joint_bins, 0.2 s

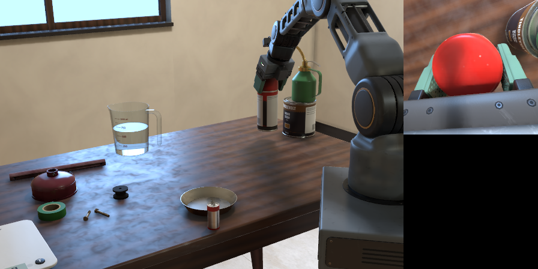R joints 65 46 70 11 37 159, 353 -585 184, 29 -36 -89, -78 -62 0, 65. Torso joints 462. Camera 182 981 521, 23 -93 -30, -97 -23 -2

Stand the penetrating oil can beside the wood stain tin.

134 138 117 130 130 124 150 128
